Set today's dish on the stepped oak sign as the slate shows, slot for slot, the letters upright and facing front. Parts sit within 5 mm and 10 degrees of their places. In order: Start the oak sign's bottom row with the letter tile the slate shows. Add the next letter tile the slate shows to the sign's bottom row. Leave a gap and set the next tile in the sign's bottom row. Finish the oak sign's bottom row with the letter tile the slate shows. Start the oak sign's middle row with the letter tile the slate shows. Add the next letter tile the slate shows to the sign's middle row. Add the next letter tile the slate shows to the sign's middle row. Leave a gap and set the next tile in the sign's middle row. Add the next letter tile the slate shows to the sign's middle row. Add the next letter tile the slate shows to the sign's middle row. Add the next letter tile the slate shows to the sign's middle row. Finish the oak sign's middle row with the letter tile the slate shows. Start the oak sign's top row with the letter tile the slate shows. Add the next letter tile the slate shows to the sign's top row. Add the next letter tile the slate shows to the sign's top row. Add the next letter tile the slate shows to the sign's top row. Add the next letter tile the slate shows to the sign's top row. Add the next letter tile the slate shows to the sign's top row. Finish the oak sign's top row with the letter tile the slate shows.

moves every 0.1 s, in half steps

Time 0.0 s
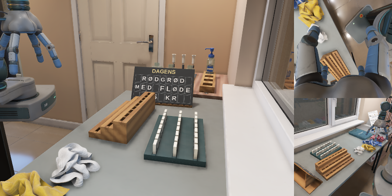C520 R403533432500600500496500600161t500407658i593500658m500593658r407500658e342477459

hold
Ri503500499r497500499
Ri511500495r489500495
Ri518500490r482500490
Ri522500486r478500486
Ri515500490r485500490
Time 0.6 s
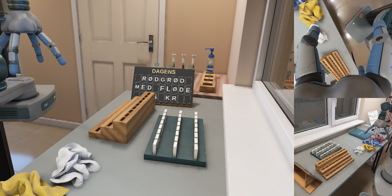C520 R403533432500600500496500600161t500407658i612500647m500593658r388500647e342477459

Ri512500491r488500491
Ri508500494r492500494
Ri506500495r494500495
Ri504500496r496500496
B504500494
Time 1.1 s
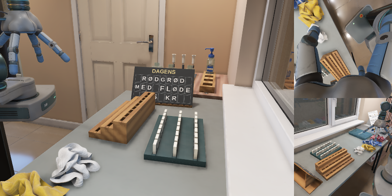C520 R403533432500600500496500600161t500407658i623500639m500593658r377500639e342477459

B515500481
Ri501500500r499500500 B529499462
R504502499i500500501r500500501 B540498447
Ri500500501r500500501 B546498441
B545498443
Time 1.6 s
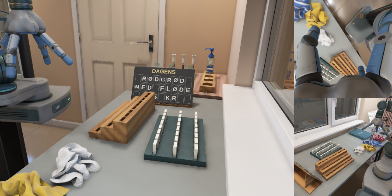C520 R411533421500600500513500599161t500407658i624500638m500593658r376500638e354477459

B540498449
B530499462
B517499481
R498498502
hold
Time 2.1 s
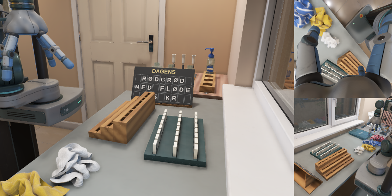C520 R415533414500600500523500597161t500407658i624500638m500593658r376500638e363477457

hold
R502500500
hold
hold
R504500501500504500500t500506500m500494500
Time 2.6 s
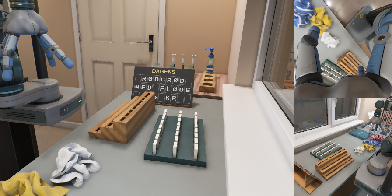C520 R415533415500600500523500597161t500407658i624500638m500593658r376500638e363477457

R512502502500512500500t500512500m500488500
R525506507500526500500t500511500m500489500
R539508511500540500500t500511499m500489499
R554510514498552500500t500511500m500489500
R566512517498562500500t500511500m500489500
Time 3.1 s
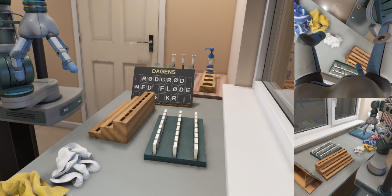C520 R425535417501600500554500584131t500426658i624500638m500575658r376500638e368478459

R579516523498570498500t500512500m500489500
R585516524498576498500t500511500m500489500
R593516526498580500500t500512500m500489500
R601518527500580500500t500505500m500490500
R606520530498580498500t500505500m500496500
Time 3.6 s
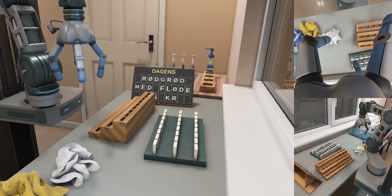C520 R450540424501600499597499526100t500441658i624500638m500560658r376500638e385479461

R612524530499580496500t500502500m500496500
R618524531501582496500t500507499i499500501m500492499
R620524531501582496500t500501500i500500499m500498500
R620524533501580496500t500499500
R622524533501580496500i501500499m500502500
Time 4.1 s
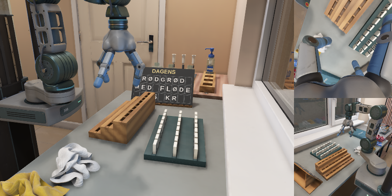C520 R481546433501600498588498452094t500444657i623500638m500556658r376500638e410476461

R622526531501580494500
R622526531501580494500
R618524531501582494500
R616524530501582494500
R610522529501580494500
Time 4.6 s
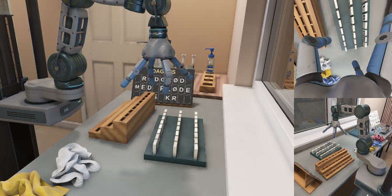C520 R512553441503600498529497404095t500443657i624500638m500557657r376500638e439478463

R607522528501580494500
R599520525501580494500
R591520524501578494500
R582516520501572494500
R572514518501566494500
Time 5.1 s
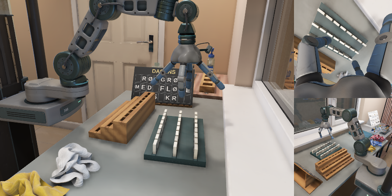C520 R537558448504600496459498409095t500443657i624500638m500557657r376500638e462488467

R561512514501556494500
R547510511501546496500
R531506508501530496500
R518504503501516496500
R506500499500506498500
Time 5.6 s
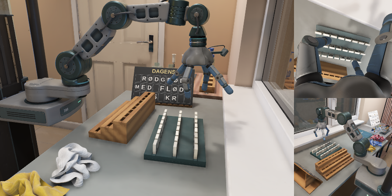C520 R546560451505600496432501426095t500443657i624500638m500557657r376500638e472496470

hold
hold
hold
R498502498500496500500t500506500m500494500
R497504495500490500500t500512500m500488500
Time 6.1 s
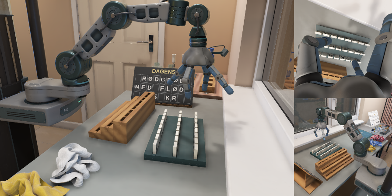C520 R546560451505600496433500426093t500444657i624500638m500556657r376500638e472496469

R494510491500480502500t500512500m500488500
R488514486500470502500t500512500m500488500
R485522481500458502500t500512500m500488500
R482524478500448502500t500512500m500488500
R480528476497440504500t500512500m500488500
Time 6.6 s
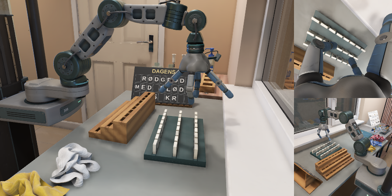C520 R542566446504600497465499406051t500466658i624500638m500536658r376500638e470494466

R479532474497434504500t500512500m500488500
R477536471499430504500t500512500m500488500
R474536466499426504500t500505500m500488500
R474538466499424504500t500506500m500494500
R473538468499422504500m500495500
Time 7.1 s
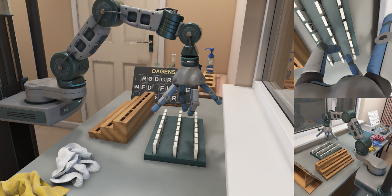C520 R536576438503600498532497405023t500479658i624500638m500521658r376500638e467493459

R473538468499422504500t500507497i498500502m500492496
R473538468500424502500t500501499i499500500m500498499e488504465
R475536471502428502500i500500499
R477534471502432502500t500498502i501500499m500502502
R481530474500436502500
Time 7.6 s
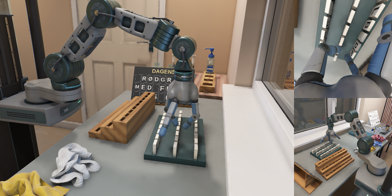C520 R529585430501600499585499447018t500481657i624500638m500518657r376500638e464494451

R482528476500442502500i500500501
R481524480502454502500
R487518485502464500500
R492510490500476500500
R495506495500486500500
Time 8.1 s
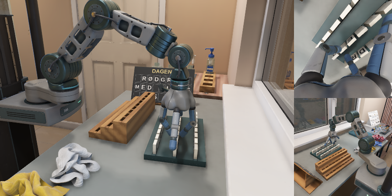C520 R526590425500600500598500479019t500481658i624500639m500519658r376500638e463496447

Ri500500499
hold
hold
R502512500498500502500
R502522500
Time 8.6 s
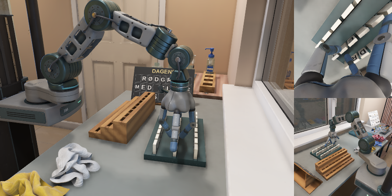C520 R526592425500600500598500481019t500481658i624500638m500519658r376500638e464496447

R502526500
R500522500
R500514500
hold
hold
hold
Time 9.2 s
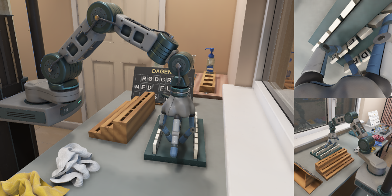C520 R526596425500600499598500481019t500481658i624500638m500519658r376500638e465498447

Rt500507500i504500496m500494500r496500496
hold
Ri504500496m500494500r496500496
Ri503500497r497500497
Rt500503499m500495499
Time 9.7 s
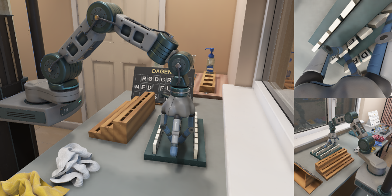C520 R526596425500600499598500481008t500487658i628500634m500514659r372500634e465498447

Rt500504497m500493497
Rt500506496m500491496
Rt500506496m500490495
Rt500507496m500489494
Rt500508497
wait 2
R500490500
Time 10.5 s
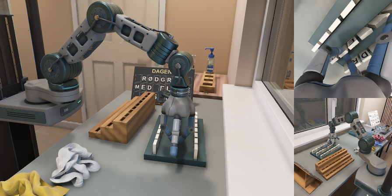C520 R526596425500600499598500481006t500488658i629500633m500513658r371500633e465498447

R500480500
R500472500
R496466501
R477462506500494500500
R455462510502484500500
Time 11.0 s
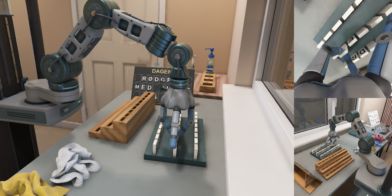C520 R525589425500600499598500481006t500488658i629500633m500513658r371500633e461494448

R446462516502474500500
R447464522502468500500
R449466533502464500500
R450468537502458500500
R451472542502452500500
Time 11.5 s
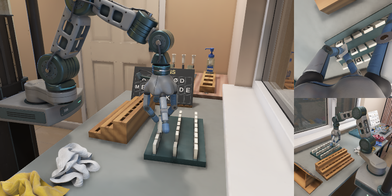C520 R510579433501600501599499513006t500488658i629500633m500513658r371500633e447483451

R452476548502450500500
R453478554502446500500
R453480556502444500500
R454484558502440498500
R456486561504438499500
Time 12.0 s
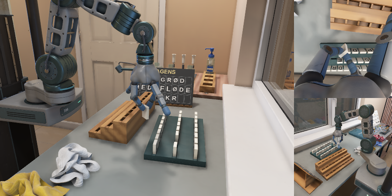C520 R498574445501600502583498556006t500488658i629500633m500513658r371500633e432478456

R455488565504436499500
R457492567502436498500
R458494569503436496500e457494502
R460496570503434496500
R461500568503434496500
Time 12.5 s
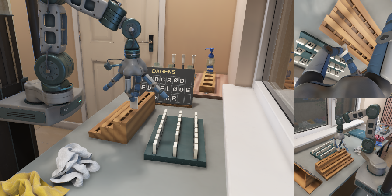C520 R485571465502600505531494595006t500488658i629500633m500513658r371500633e419476457

R462502570501434496500
R464506571501434496500
R466510569503436496500
R471514568503436496500
R473516568501438494500
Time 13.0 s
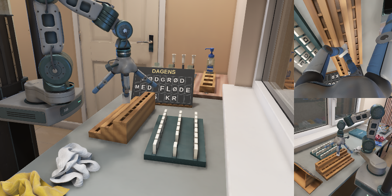C520 R476574483502600508470494595006t500488658i629500633m500513658r371500633e413475458

R475520567501440494500
R476524561501444494500
R481526557501446494500
R484526554501450496500e527500509
R486528550501454496500e531502510
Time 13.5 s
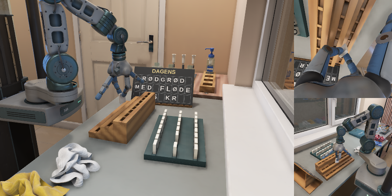C520 R470580500503600509426496567006t500488658i629500633m500513658r371500633e417475461

R489530545503456494500
R494530540503462494500
R497528536501466496500
R501524527501472496500
R502520521501478496500
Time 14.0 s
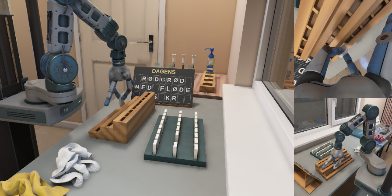C520 R468588510504599511407499538006t500488658i629500633m500513658r371500633e424476467

R502514513500488498500
R500508508500494500500
hold
hold
hold
